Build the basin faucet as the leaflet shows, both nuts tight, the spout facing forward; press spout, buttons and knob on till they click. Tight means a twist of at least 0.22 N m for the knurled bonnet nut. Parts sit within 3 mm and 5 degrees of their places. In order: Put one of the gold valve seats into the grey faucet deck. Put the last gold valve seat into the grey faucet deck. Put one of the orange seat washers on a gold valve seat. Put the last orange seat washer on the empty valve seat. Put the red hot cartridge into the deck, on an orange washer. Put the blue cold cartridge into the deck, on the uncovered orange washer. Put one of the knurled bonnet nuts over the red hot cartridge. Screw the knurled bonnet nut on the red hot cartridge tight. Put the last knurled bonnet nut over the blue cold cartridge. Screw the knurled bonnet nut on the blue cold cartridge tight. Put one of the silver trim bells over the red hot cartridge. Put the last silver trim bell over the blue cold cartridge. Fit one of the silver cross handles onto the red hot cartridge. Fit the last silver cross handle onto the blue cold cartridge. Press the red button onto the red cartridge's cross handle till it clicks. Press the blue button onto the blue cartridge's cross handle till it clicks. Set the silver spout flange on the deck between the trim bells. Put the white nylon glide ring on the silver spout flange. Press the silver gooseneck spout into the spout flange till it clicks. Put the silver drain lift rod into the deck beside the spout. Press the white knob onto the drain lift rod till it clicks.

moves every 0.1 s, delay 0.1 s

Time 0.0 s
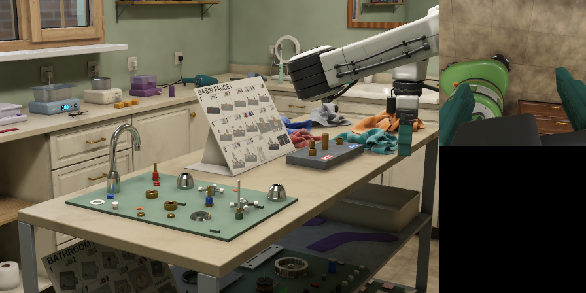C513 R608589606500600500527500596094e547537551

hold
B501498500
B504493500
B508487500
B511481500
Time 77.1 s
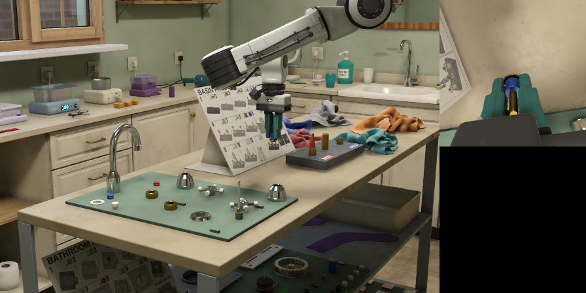C513 R541604716500600499583499444017e502544640

R530496545501508500500e510497556
R530496545501508500500e514497555
R531497545501508500500e518498553
R531497544501507500500e521497551
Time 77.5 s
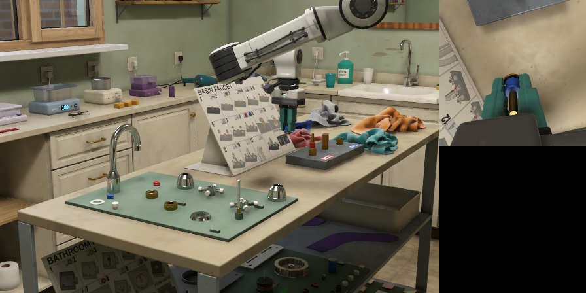C513 R554603736500600500576500434017e507543665

R532498543500507500500e524496549
R532499543500508500500e527495547
R533499543501508500500e529495544
R534500542501507500500e532495542
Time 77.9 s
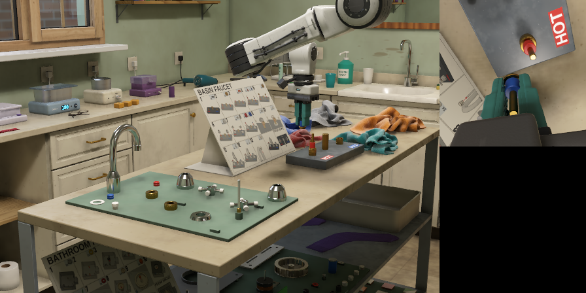C513 R568602755500600499568499426017e517541687

R535501541501507500500e535494540
R536502541501508500500e538493538
R536504540501508500500e541494536
R537507539501508500500e544494533
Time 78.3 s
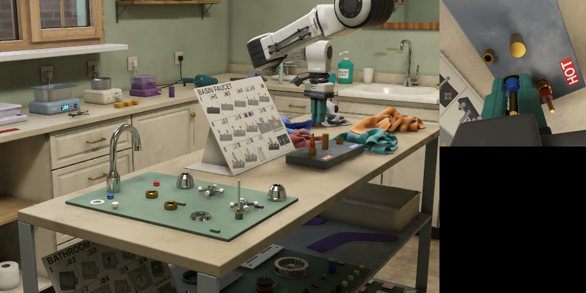C513 R584603773500600499559499419017e533539705

R537509537501507500500
R537512534501507500500
R532517528501506500500
R526520521501504500500
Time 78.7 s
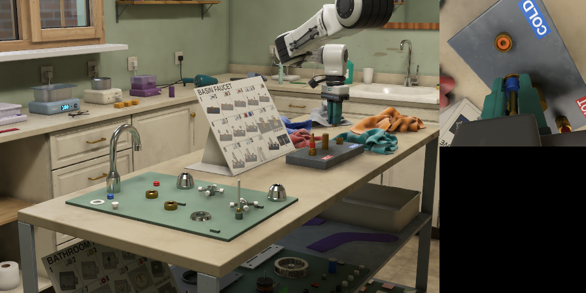C513 R601608788501600499549499413017e554537718

R515518513502503500500
R507515506
R501509502
R500504500500500500500
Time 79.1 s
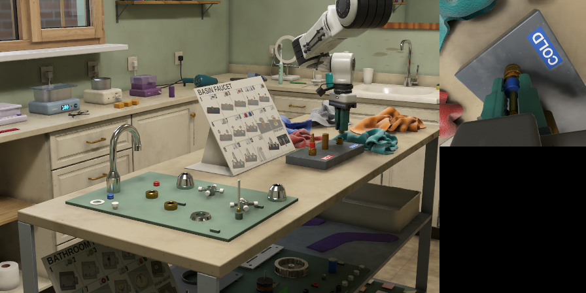C513 R607615793501600500546500411017e567538722

R499500500
hold
hold
R498501500
R497503499
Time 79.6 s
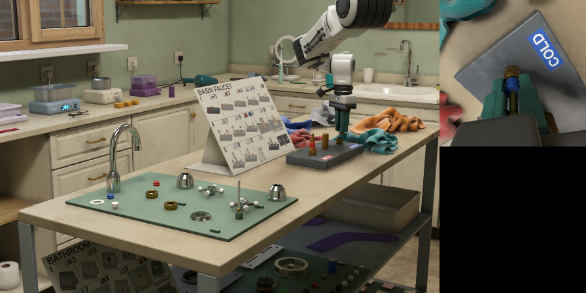C513 R607616793501600500546500411017e568539722

R496504498
R496503498
R497503499
R499504499
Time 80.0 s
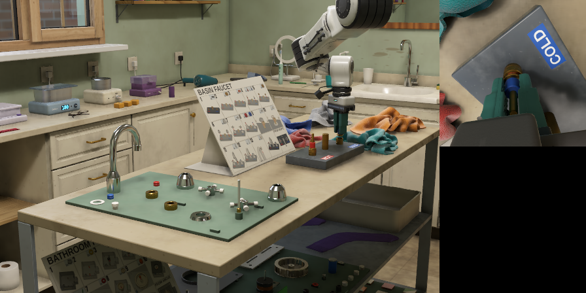C513 R605617792501600500546500411017e567540721

R500504499
R500503500
R500502500
R501502500
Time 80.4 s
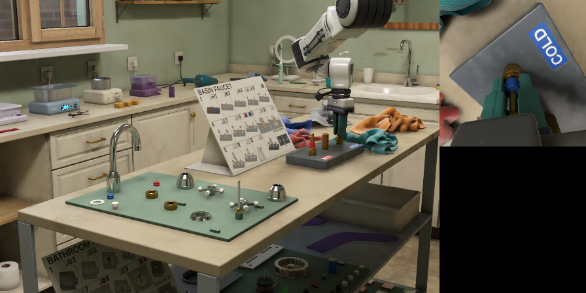C513 R605619792501600500546500411017e567541721

R501502500
R500502500
hold
hold
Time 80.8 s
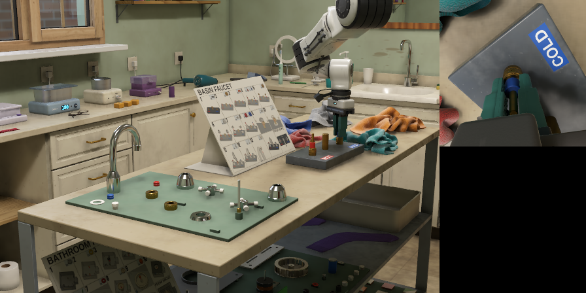C513 R605620792501600500546500411017e568541721

hold
R500500500500500500513
hold
hold
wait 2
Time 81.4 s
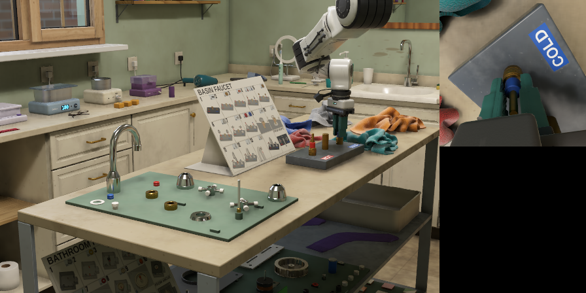C513 R605620792501600500546500411024e568541721

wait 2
R500500499
hold
R500500500
hold
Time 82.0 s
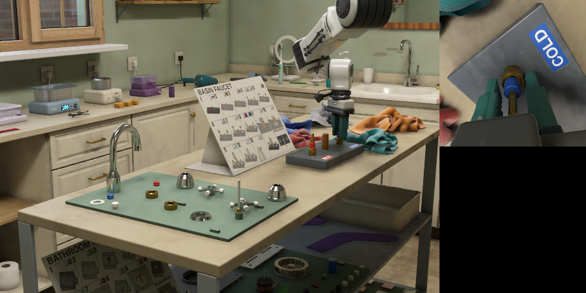C513 R605620792501600500546500411030e568541721

hold
R500494500
R500487500
R500477500
R500470499500500500517
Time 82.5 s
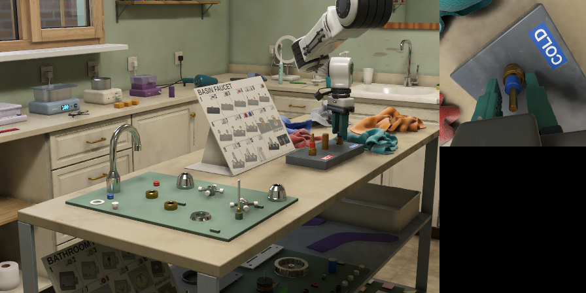C513 R605618792501600500546500411030e567540721

R496467497500499500500e483484501
R491470492499498500500
R482476484499495500500
R473483475500492500500
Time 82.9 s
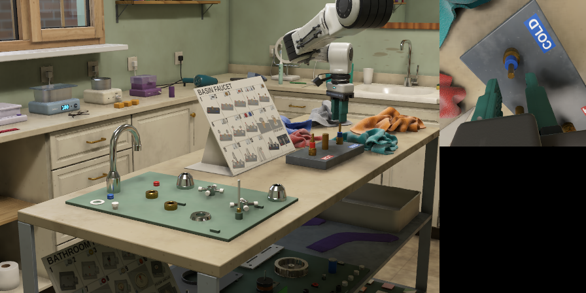C513 R603604791501600500548500412031e559534721

R465489469500488500500
R462495465499485500500e453506471
R461499464499483500500e456507468
R460501464499482500500e460509466
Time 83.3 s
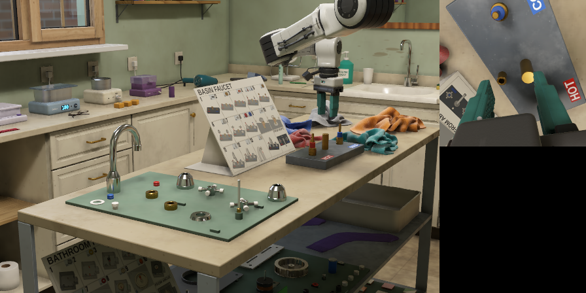C513 R589599778500600501562500421047e540536711

R460502464499481500500e463510463
R460503464499481500500e466510461
R461504464499481500500e469510460
R461504465499481500500e472510458
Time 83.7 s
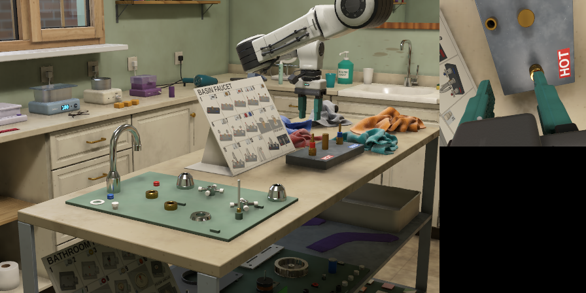C513 R572600763500600501581500441047e523540695

R461504465499481500500e475509456
R461504465500482500500e478508455
R461504465500482500500e481508454
R461504465499481500500e484507454
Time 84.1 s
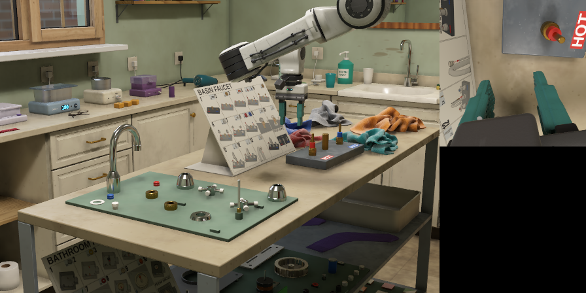C513 R555602747500600501594500466047e512544676

R461505465499481500500e487506454
R461505465499482500500e489505453
R461505465500482500500e492505453
R461505465500482500500e495504454
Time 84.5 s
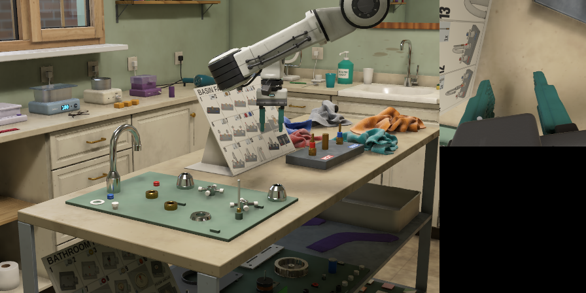C513 R538604732500600500600500494047e506547655

R461505465499481500500
R461505465499481500500
R461505465500482500500
R461505465500482500500
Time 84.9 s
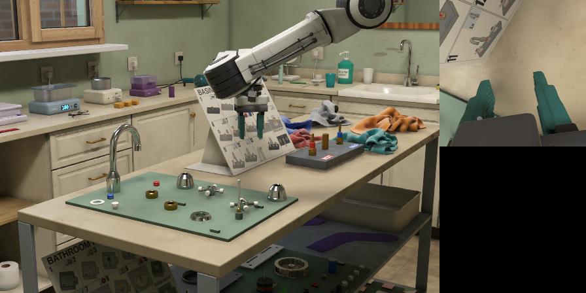C513 R521606717500600500597500522047e505549635

R462505465499481500500e505500464
R462505465499481500500e505498467
R461506465500482501500e507499468
R461506465500482501500e508500471
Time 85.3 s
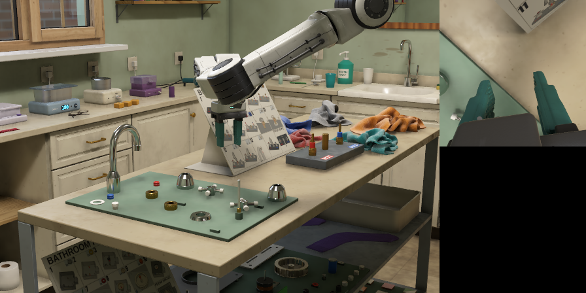C513 R504608701501600500587499549047e507550619

R461506465500481500500e508500475
R461506465500481500500
R461507465500482500500
R462508466500482500500
